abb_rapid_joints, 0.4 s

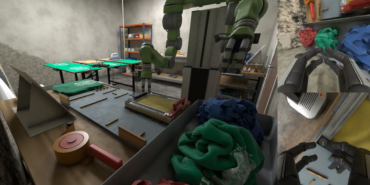R joints -4 -23 48 90 114 155 80, 412 -174 70, 0 0 -100, 79 61 0, 34, tips 18 -25 131, 18 25 131, -18 25 130, -18 -25 130. L joints 15 -16 56 103 141 132 123, 533 274 281, 64 0 -77, -77 0 -64, 3, tips 18 10 147, 18 -9 147, -18 -9 147, -18 9 147. Torso joints 748. Base. Camera 1073 334 356, -71 -62 -33, -65 76 -1
T_ROB_R: MoveAbsJ [-4.1,-22.7,48.3,89.8,113.6,155.2,80.2], vmax, fine, tool0;
T_ROB_R: g_MoveTo 33.8;
T_ROB_R: Set_thumb [18.4,-25.0,130.7];
T_ROB_R: Set_index [18.4,24.9,130.6];
T_ROB_R: Set_middle [-18.4,24.7,130.3];
T_ROB_R: Set_ring [-18.4,-24.7,130.2];
T_ROB_L: MoveAbsJ [14.8,-15.6,56.2,103.5,141.2,132.3,122.7], vmax, fine, tool0;
T_ROB_L: g_MoveTo 3.3;
T_ROB_L: Set_thumb [18.4,9.9,146.8];
T_ROB_L: Set_index [18.4,-9.4,146.5];
T_ROB_L: Set_middle [-18.4,-9.5,146.5];
T_ROB_L: Set_ring [-18.4,9.2,146.9];
Set_torso [748.1];
Set_base [0.0,0.0,0.0];

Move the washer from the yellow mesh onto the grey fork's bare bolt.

T_ROB_R: MoveAbsJ [-10.9,-23.0,55.7,83.7,110.5,158.6,70.6], vmax, fine, tool0;
T_ROB_R: g_MoveTo 34.2;
T_ROB_R: Set_thumb [18.4,-24.9,130.7];
T_ROB_R: Set_index [18.4,24.5,130.5];
T_ROB_R: Set_middle [-18.4,25.0,130.4];
T_ROB_R: Set_ring [-18.4,-25.0,130.3];
T_ROB_L: MoveAbsJ [14.8,-15.5,56.1,103.4,141.3,132.3,122.7], vmax, fine, tool0;
T_ROB_L: Set_thumb [18.4,10.0,146.1];
T_ROB_L: Set_index [18.4,-9.5,146.2];
T_ROB_L: Set_middle [-18.4,-9.4,146.5];
T_ROB_L: Set_ring [-18.4,10.0,146.6];
